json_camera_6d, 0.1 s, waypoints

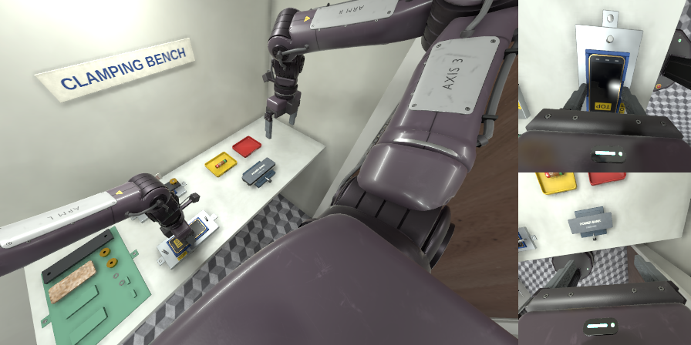R 78 -161 619, 0 63 78, 74 -52 42, 110. L -262 223 627, 0 63 78, 71 55 -44, 65. Base. Camera 661, 0 -63 -78
{"right": {"position": [0.078, -0.161, 0.619], "rotation": [-0.670, -0.578, 0.465, 0.742, -0.522, 0.421], "gripper": 0.110}, "left": {"position": [-0.262, 0.223, 0.627], "rotation": [0.701, -0.556, 0.446, 0.713, 0.546, -0.440], "gripper": 0.065}, "base": [0.000, 0.000, 0.000]}

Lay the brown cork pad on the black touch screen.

{"right": {"position": [0.077, -0.161, 0.619], "rotation": [-0.670, -0.579, 0.464, 0.742, -0.522, 0.420], "gripper": 0.110}, "left": {"position": [-0.265, 0.212, 0.611], "rotation": [0.703, -0.553, 0.446, 0.711, 0.547, -0.442], "gripper": 0.065}, "base": [0.000, 0.000, 0.000]}
